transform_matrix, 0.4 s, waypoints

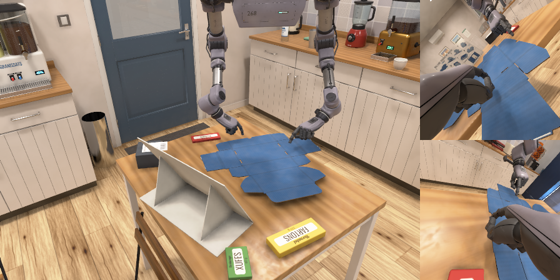R 9 -153 29, -15 1 -99, 13 99 -1, 0, tips 32 78 95, 26 110 121, 5 40 64, -11 37 59, -27 36 55. L 98 197 27, 22 -18 -96, -33 91 -25, 0, tips 32 -78 95, 26 -110 121, 5 -40 64, -11 -38 59, -27 -36 55. Base. Camera 1379 -161 810, -86 -6 -51, -5 100 -4
right matrix: -0.979 0.133 -0.153 0.009 0.133 0.991 0.009 -0.153 0.153 -0.011 -0.988 0.029; gripper: 0.000; thumb: 0.032 0.078 0.095; index: 0.026 0.110 0.121; middle: 0.005 0.040 0.064; ring: -0.011 0.037 0.059; little: -0.027 0.036 0.055
left matrix: -0.916 -0.335 0.223 0.098 -0.376 0.908 -0.182 0.197 -0.141 -0.251 -0.958 0.027; gripper: 0.000; thumb: 0.032 -0.078 0.095; index: 0.026 -0.110 0.121; middle: 0.005 -0.040 0.064; ring: -0.011 -0.038 0.059; little: -0.027 -0.036 0.055
base: 0.000 0.000 0.000

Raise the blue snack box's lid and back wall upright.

right matrix: -0.980 0.106 -0.167 0.001 0.108 0.994 -0.004 -0.155 0.165 -0.022 -0.986 0.027; thumb: 0.033 0.078 0.095; index: 0.027 0.110 0.121
left matrix: -0.917 -0.334 0.220 0.148 -0.375 0.909 -0.183 0.108 -0.139 -0.251 -0.958 0.014; thumb: 0.032 -0.078 0.094; index: 0.027 -0.111 0.121; little: -0.027 -0.036 0.054
